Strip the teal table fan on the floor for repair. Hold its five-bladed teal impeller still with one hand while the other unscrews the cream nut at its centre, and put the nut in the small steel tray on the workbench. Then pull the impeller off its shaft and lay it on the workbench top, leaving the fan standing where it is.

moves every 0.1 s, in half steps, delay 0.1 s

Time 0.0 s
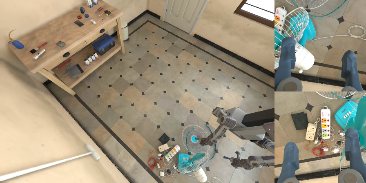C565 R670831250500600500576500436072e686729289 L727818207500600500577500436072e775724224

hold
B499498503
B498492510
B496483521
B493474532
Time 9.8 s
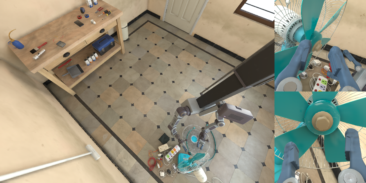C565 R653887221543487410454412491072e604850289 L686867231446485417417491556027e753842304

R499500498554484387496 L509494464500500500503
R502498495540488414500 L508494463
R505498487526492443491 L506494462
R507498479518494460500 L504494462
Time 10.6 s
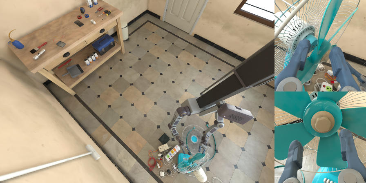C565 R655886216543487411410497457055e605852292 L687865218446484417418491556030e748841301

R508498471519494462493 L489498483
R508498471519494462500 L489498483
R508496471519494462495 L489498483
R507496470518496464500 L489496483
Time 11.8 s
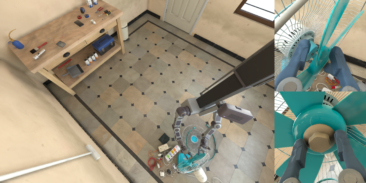C565 R660885202543487411425550457043e618852289 L682864210446485417417491556030e738841298

R502498495500500500478 L500500496500500500470
hold
hold
hold
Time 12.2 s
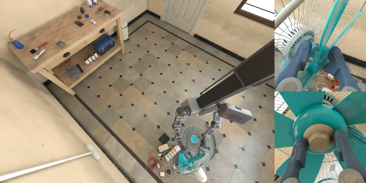C565 R660885202543487411426551457042e618852289 L682864210446485417417491556026e738841298

R501500493500502500500
hold
L502498495
hold
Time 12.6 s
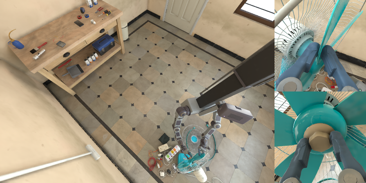C565 R660885202543486411426551457030e618852289 L682864210446485417417491556003e738841298

hold
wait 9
L505496491
hold
hold
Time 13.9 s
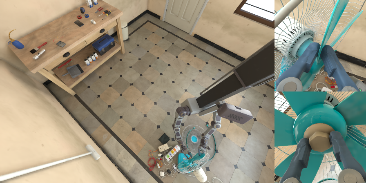C565 R660885202543486411426551457029e618852289 L682864210445485418418491556002e738841297

R501500493494502514500
R502500495484506532500 L505496491
R501500497470510566500
R499498498458514592500
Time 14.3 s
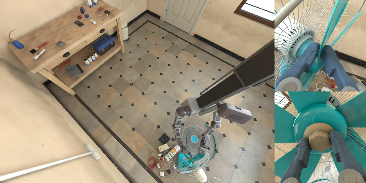C565 R660885202543486411419539456028e619852289 L682864210445485418418491556002e738840297

R500498500449516609490
R498498501445516616500
R500498500443516617500
R500498500445516616500
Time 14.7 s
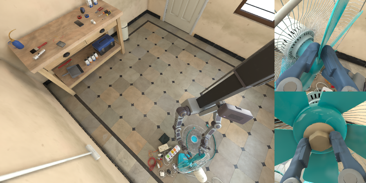C565 R660885202542487410413468464028e619851287 L682864210445485418418491556002e738840297

R500498500445516616500
R500500500445516616500
R500500500445516616500
R500500500446516618500
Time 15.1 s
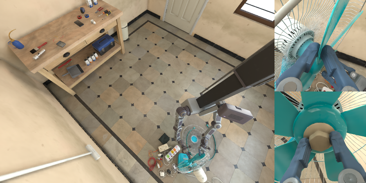C565 R660885202542487410457410493028e621850286 L682864210445485418418491556002e738840297

R500500500446516618500
R500500500446516618500
R500502500446516618500
R500502500446516618500e498498496
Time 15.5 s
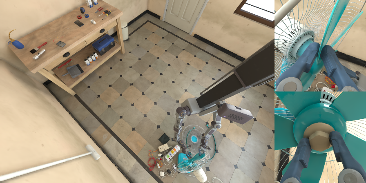C565 R660884203542486410528408527028e621849285 L682864210445485418418491556002e738840297

R499502498446516618500
R499502498446516618500
R499504498446516618500
R497504499446516618500
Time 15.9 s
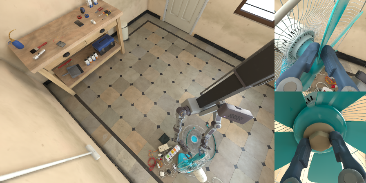C565 R660884203542486410581462544028e621848284 L682864210445485418418491556002e738840297

R497504499446516618500
R497504499446516618500
R496504500446516618500
R496504500448516612500
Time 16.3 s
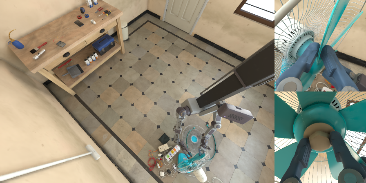C565 R660884203542486411585540534028e620846281 L682864210445485418418491557002e738840297

R494504501460514591500
R494504501471510563500
R494504501485506534500
hold
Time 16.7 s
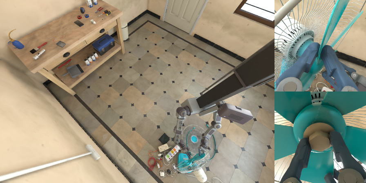C565 R660884203543486411554583513028e620844279 L682864210445485418418491557002e738840297

hold
R493502499501500502500
Re496506506
hold
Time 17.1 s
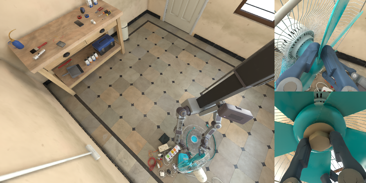C565 R660884203543486411551585511028e620844279 L682864210445485418418491557002e738840297

hold
hold
R494502501503500496514
R494502501505500488500
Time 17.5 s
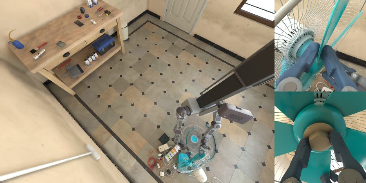C565 R660884203543486411551585511028e620844280 L682864210445485418418491557002e738840297

R494502501521494456500
R497502499539488421500
R502500495549484396500
R502500495554484387500
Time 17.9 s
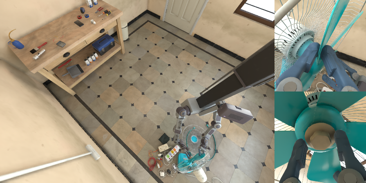C565 R659885204542487410573563525042e620845280 L682864210445485418418491556002e738840297

R500498496553484385500
R500498496555482384500
R501498497553482385500
R500498496553482385500
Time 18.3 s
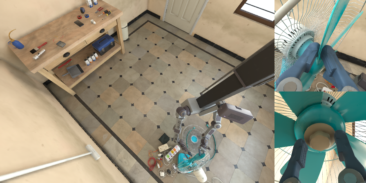C565 R660885204543487410589490544042e620847282 L682864210445485418418491556002e738840297

R500498496553484385500
R500500496555484384500
R500498496555484384500
R500498496553482385500
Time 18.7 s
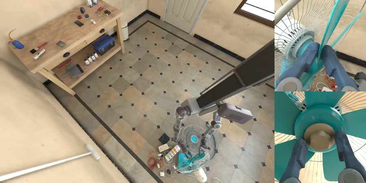C565 R660885204542487410552422536042e620848284 L682864210445485418418491556002e738840297

R500498496553482385500
R500498496553482385500
R500500496553484385500
R500500496553484385500
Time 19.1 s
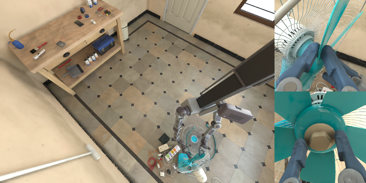C565 R660885204543487410483402507042e620849285 L682864210445485418418491556002e738840297

R501498497553484385500e489508510
R501498497553482385500
R500496496553482385500
R499498494553482385500
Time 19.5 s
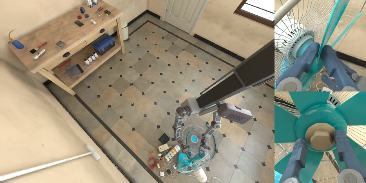C565 R660885204542487410425440473042e619851287 L682864210445485418418491556002e738840297

R499498494553484385500
R500498496553484385500
R500498496554482387500
R500498496554482387500
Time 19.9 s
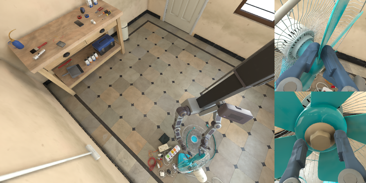C565 R660885204542487410411514456042e618852288 L682864210445485418418491556002e738840297

R500498496553482385500
R500498496551484391500
R502498495537488420500
R501498493523494456479
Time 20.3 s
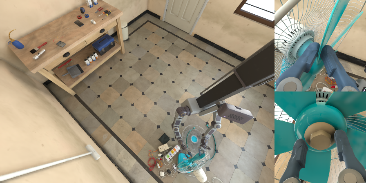C565 R660885204543486411449578464042e616853290 L682864210445485418418491556002e738840297

R500498491509498482500
R500498491503500496500
R500500496495502512500
R501500497486504531500
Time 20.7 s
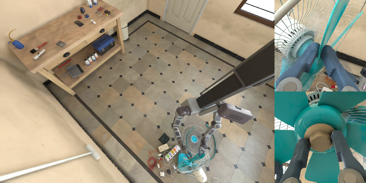C565 R660884203542487410461586469034e615853291 L682864210445485418418491556002e738840297

R501500497470508561500
R499498498457512590500
R499498498450516607500
R499498498446516613500
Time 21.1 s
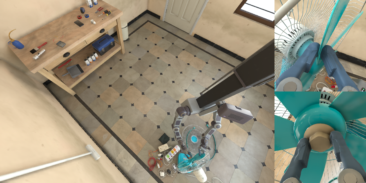C565 R660885203542487410429556458030e616853290 L682864210445485418418491556002e738840297

R500500500446516613500
R500500500446516613500
R499498498446514613500
R499498498446514613500
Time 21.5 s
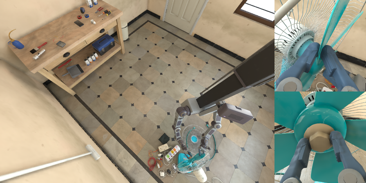C565 R660885203542487410410482461030e618851288 L682864210445485418418491556002e738840297

R499500498446514613500
R499500498448516612500
R499500498448516612500
R499500498448516612500
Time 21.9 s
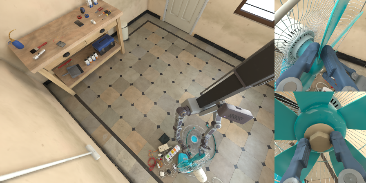C565 R660885203542487410443419486030e620850286 L683864210445485418418491556002e738840297

R499500498447516615500
R499500498447516615500
R499500498446516613500
R499500498446516613500
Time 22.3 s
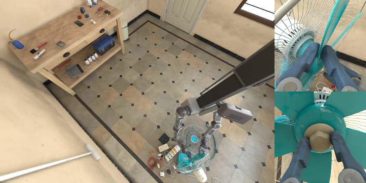C565 R660885204542487410501401515030e620849285 L683864210445485418418491556002e738840297

R499500498446516613500
R499500498446516613500
R500500500448516612500
R500500500448516612500e496494493
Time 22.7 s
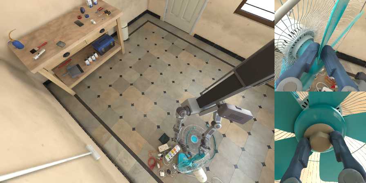C565 R660885204542486410571443541030e620848283 L683864210445485418418491556002e738840297

R500500500447514615500
R500500500447514615500
R499500498447514615500
R499500498448516612500
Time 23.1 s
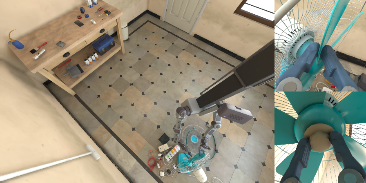C565 R660885204542486410590517540030e620846282 L683864210445485418418491556002e738840297

R500500500448516612500
R500500500448516612500e499488489
R498500501447516615500
R498500501449516609500
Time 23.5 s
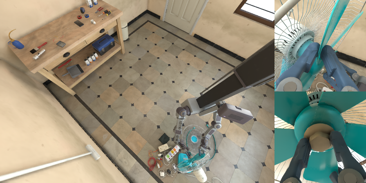C565 R660885204542487410557581515030e620844279 L683864210445485418418491556002e738840297

R499500503459512589500
R497500504470508561500
R496500502484504532500
R496500502494502514500
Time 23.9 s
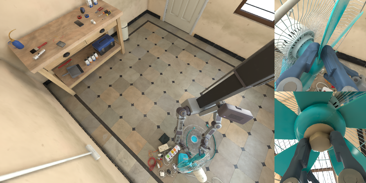C565 R660885204543487410510599490030e620842277 L683864210445485418418492557002e738840297

hold
hold
hold
R496500502500500496512
R496500502505498488500
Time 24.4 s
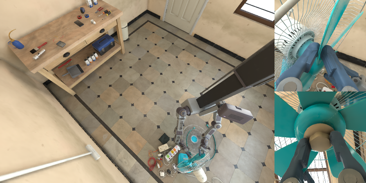C565 R660885204542487410506599489030e620841276 L683864210445485418418492556002e738840297

R496500502520492455500
R499500498537488420500
R500498496548484394500
R500498496554484387500
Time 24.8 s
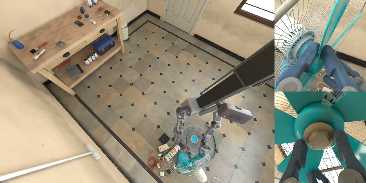C565 R660885205543487410537593504042e620843278 L683864210445485418418491556002e738840297

R500498496553484385500e497516517
R500498496553484385500
R500498496553482385500
R498498496553482385500
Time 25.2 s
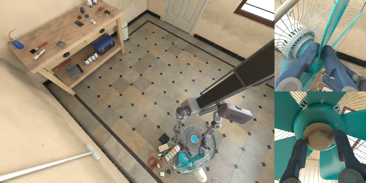C565 R660885205542486410585540534042e619845280 L683864210445485418418491556002e738840297

R499498494553482385500
R500500496553482385500
R500500496554482387500
R498498496554482387500
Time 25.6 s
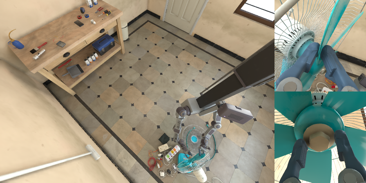C565 R660885205542486410582464544042e620847282 L683864210445485418418491556002e738840297

R498498496555484384500
R498498496555484384500
R500498496553482385500
R498500496553482385500
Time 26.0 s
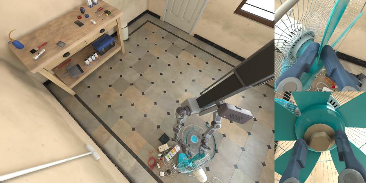C565 R660885205542487410530409527042e619848283 L683864210445485418418491556002e738840297

R498500496553482385500
R498498496553484385500e493510512
R500498496553484385500
R500496496553484385500
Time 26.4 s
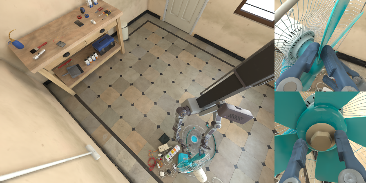C565 R660885205542487410460409495042e619850285 L683864210445485418418491556002e738840297

R500498496553482385500
R498498496553482385500
R498500496553482385500
R497498495554484387500
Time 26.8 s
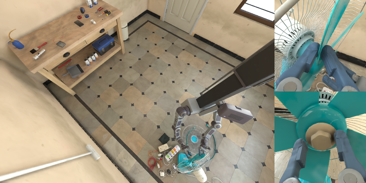C565 R660885205542487410414463465042e617851287 L683864210445485418418491556002e738840297

R497500495554484387500
R499498494551484391500
R502498495537488420500
R503498492522492454479
